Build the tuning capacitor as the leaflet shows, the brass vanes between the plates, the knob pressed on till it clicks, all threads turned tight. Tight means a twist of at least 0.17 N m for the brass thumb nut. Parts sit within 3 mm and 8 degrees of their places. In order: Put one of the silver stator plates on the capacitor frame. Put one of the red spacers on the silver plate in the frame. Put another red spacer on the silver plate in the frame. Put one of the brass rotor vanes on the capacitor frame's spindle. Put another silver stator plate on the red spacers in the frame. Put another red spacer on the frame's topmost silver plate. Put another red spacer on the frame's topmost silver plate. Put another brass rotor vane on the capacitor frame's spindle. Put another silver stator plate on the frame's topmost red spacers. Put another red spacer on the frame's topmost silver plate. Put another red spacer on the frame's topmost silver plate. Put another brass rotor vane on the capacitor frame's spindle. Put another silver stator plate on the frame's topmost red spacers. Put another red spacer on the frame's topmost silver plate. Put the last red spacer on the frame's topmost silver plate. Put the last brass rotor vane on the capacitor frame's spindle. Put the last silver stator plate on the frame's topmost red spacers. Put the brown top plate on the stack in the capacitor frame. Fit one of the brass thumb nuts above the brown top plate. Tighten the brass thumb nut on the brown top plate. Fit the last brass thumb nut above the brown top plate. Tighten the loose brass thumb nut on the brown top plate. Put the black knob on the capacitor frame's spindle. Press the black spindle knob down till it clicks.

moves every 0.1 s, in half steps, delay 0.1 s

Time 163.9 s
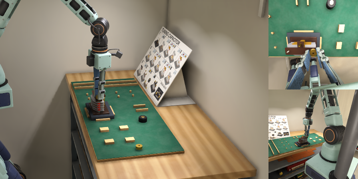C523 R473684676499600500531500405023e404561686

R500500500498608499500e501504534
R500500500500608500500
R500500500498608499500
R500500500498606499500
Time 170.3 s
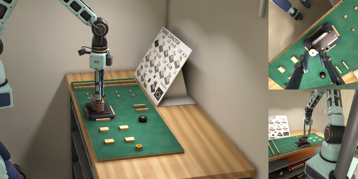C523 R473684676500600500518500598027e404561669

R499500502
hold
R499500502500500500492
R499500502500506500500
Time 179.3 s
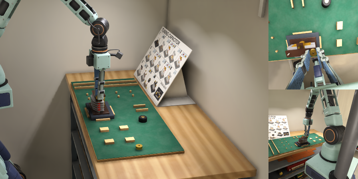C523 R473684676500600500520500402023e404561686

R500500500498608499500
R500500500498606499500
R500500500498608499500
R499498502498610499500
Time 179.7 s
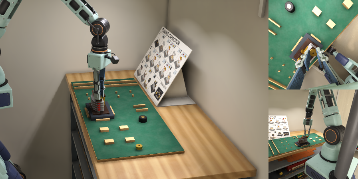C523 R473684676500600500443500418023e405562691

R499498502498608499500
R499498502498608499500e500510537
R499498502500608500500
R501498502498606499500
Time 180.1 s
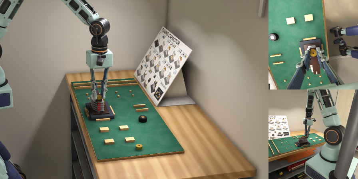C523 R473684676499600500401499484023e405564698

R501498502498606499500
R501498502499608498500
R500500500500490500500
hold
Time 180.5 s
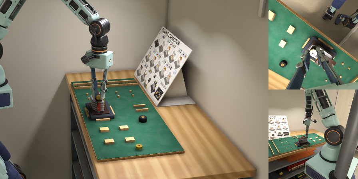C523 R473684676499600499405500531023e405565703

hold
hold
hold
R500500500500512500500
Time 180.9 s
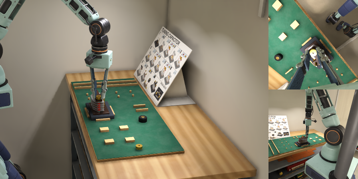C523 R473684676499600499402500520023e405565701

R500500500500524500500
R500500500500530500500
R500500500500528500500
R500500500500522500500
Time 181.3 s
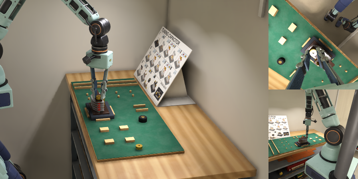C523 R473684676499600499407500537023e405566703

R500500500500514500500
R500500500500512500500
R500500500500512500500
R500500500500512500500
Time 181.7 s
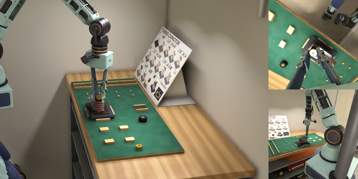C523 R473684676499600500411500545023e405566704

R500500500500510500500
R500500500500510500500
R500500500500512500500
R500500500500512500500
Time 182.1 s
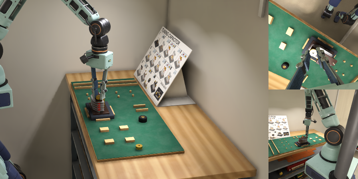C523 R473684676499600500414500551023e405566704

R500500500500512500500
R500500500500512500500
R500500500500512500500
R500500500500512500500
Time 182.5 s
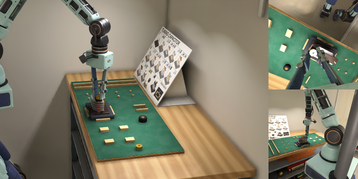C523 R473684676499600500418500557023e405567705

R500500500500512500500
R500500500500512500500
R501500498500510500500
R501500498500510500500
